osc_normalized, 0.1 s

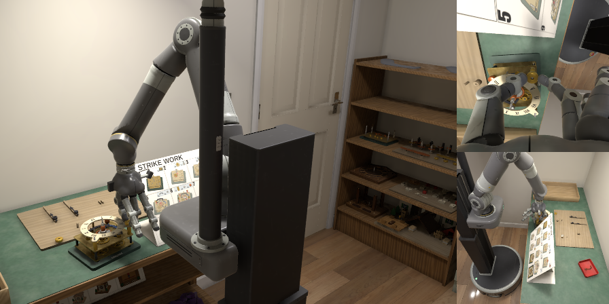R 437 115 119, 1 0 -100, -100 -3 -1, 20, tips 0 -23 176, 30 121 160, 0 20 178, -30 120 161. Base. Camera -746 699 842, 71 -61 -35, -65 -76 3

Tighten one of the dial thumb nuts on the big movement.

[-0.005, 0.003, 0.000, -0.001, 0.001, -0.292, 0.93, 0.000, 0.000, 0.000, 0.000, 0.000, 0.000, 0.000, 0.000, 0.000, 0.000, 0.000, 0.000, 0.000, 0.000, 0.000]
